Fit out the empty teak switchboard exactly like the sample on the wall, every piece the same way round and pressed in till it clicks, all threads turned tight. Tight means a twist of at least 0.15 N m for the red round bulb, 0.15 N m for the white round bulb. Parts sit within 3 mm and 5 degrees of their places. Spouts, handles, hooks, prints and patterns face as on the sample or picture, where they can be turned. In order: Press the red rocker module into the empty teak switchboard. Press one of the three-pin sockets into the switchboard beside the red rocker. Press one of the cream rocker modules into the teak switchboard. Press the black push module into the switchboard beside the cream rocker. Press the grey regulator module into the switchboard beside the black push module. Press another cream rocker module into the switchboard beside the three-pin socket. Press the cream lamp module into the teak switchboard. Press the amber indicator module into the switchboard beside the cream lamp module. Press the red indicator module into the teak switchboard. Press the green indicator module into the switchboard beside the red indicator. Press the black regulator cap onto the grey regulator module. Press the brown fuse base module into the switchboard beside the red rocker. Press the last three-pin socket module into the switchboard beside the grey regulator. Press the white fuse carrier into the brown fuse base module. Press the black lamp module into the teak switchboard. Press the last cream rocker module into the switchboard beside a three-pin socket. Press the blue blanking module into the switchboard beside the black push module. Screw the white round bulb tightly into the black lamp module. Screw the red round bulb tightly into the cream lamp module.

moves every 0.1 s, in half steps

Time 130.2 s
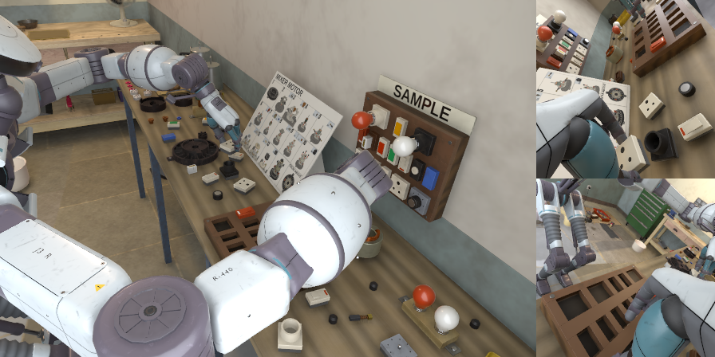C533 R522649410500600502416499554035t521520654i521596655m509554593e476597312 L474647522517595525419499559025t522474653i523412655m509444578e351609590

R538502445496420498500e533496554 L507500361498448499500e614516470
R541502442496418498500e531494553 L509498357499444497500e638502454
R539502441495418498500e526492549 L507500356501444498500e657498438
R538504445495424498500e519476541 L509498357501446498500e667486421
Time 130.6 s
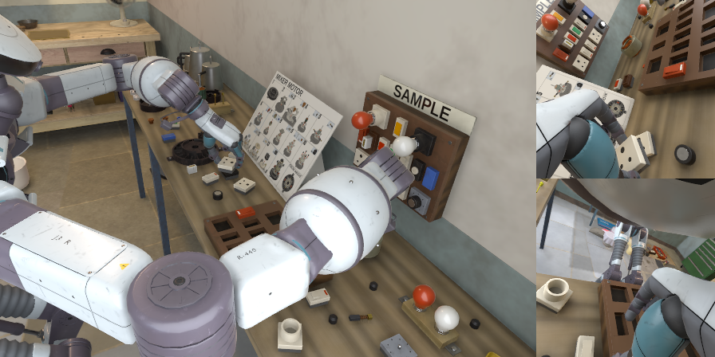C533 R530650399500600502400500501035t521520654i521596655m509554593e481596321 L475647494507596529403500524025t522474653i523412655m509444578e377611581

R532512453495434498500e512458532 L508498359500446500500e666442407
R526520461495446498500e508450526 L507498361500446500500e661390390
R516524474495464498500e505464518 L505498365500446500500e652388370
R507526484496480498500e502478514 L505500366500448500500e637398355
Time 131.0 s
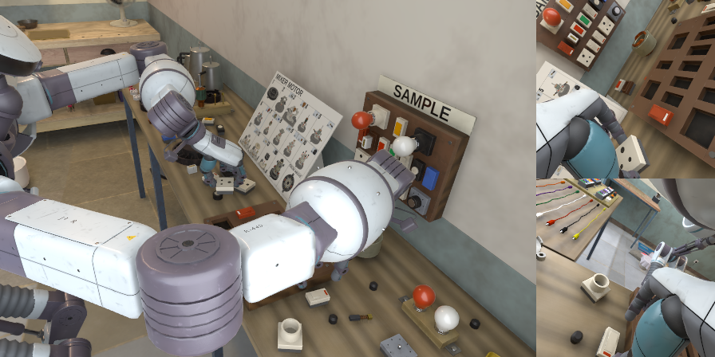C533 R534654392500600501405500468035t521520654i521596655m509554593e483588326 L476647467496596529401500486025t522474653i523412655m509444578e410594560

R503520493 L507500372500450500500
R503508499498496499500 L507498381500452500500
R500502500 L505510406499462502500e564404371
Re500500500 L503520438500476500500t502486498i501514497e528358397
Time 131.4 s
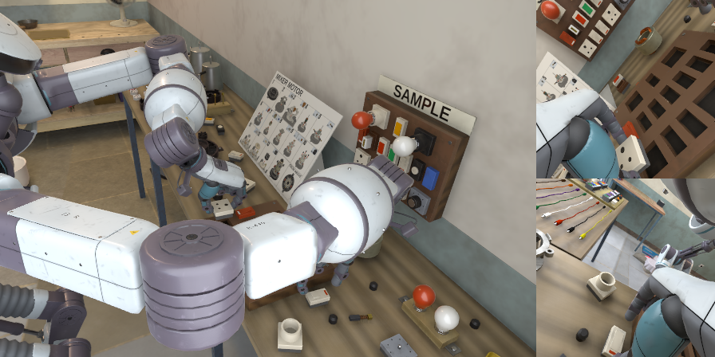C533 R535656391499600500406499466035t521520654i521596655m509554593e483587327 L477648446487596527409499459025t522474653i523412655m509444578e430583531

L501520472501486498500e509400436
L494534489
L504518502
R503500503
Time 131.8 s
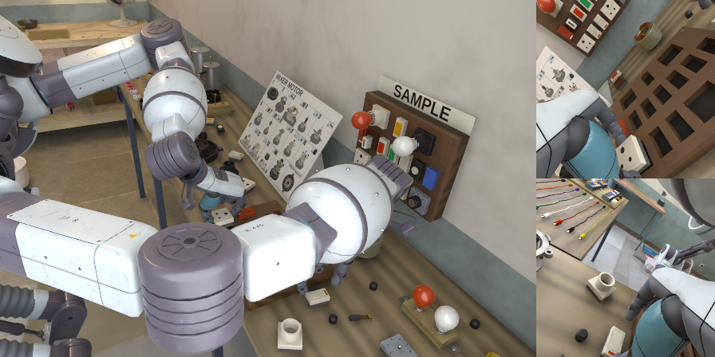C533 R535656392500600500406500466035t521520654i521596655m509554593e483588327 L477653442486595526411500454025t522474653i522412655m509444578e432571523

hold
hold
L501500498
hold
